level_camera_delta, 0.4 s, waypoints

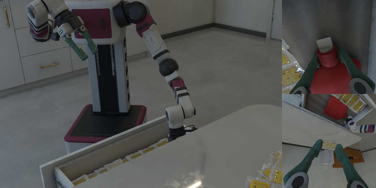R -198 347 1140, 52 82 -22, 59 -17 79, 36. L 135 870 1227, 14 97 -17, 57 -22 -79, 42. Camera 1151, -2 41 91, 100 5 0

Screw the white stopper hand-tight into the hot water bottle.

R500500500500500500500 L500502500501500499491
